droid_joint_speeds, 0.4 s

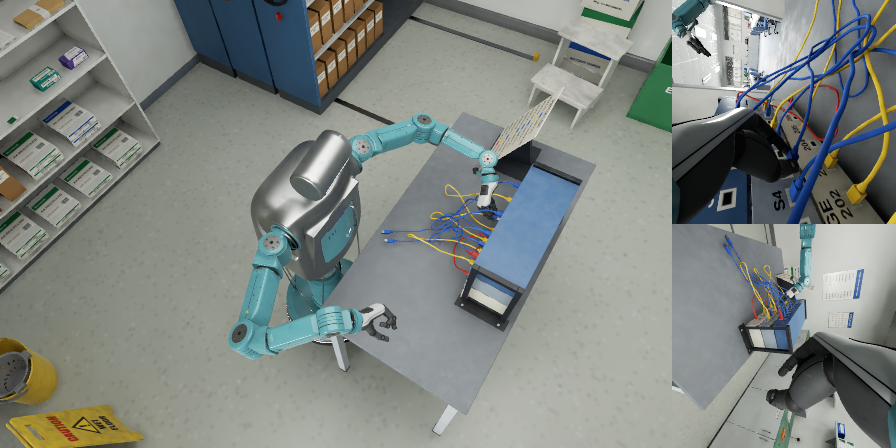R joints 100 70 -63 108 108 -64 -63, 515 -270 1190, 65 0 -76, 1 100 1, 14, tips 15 26 124, 15 68 126, 6 44 74. L joints 61 68 -58 72 128 -56 -121, 570 416 934, 62 -5 -78, 3 100 -5, 3, tips 15 -34 125, 17 -59 127, 7 -46 62. Torso joints 300. Base. Camera 734 -658 2526, -36 39 -85, 82 57 -9

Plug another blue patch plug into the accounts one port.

[0.00, 0.00, 0.00, 0.00, 0.00, 0.00, 0.00, 0.85, 0.000, 0.000, 0.000, 0.000, 0.000, 0.000, 0.000, 0.000, 0.000, -0.01, 0.00, 0.01, -0.01, 0.03, 0.00, 0.02, 1.00, 0.000, 0.000, 0.000, 0.000, 0.000, 0.000, 0.000, 0.000, 0.003, 0.000, 0.000, 0.000, 0.000]
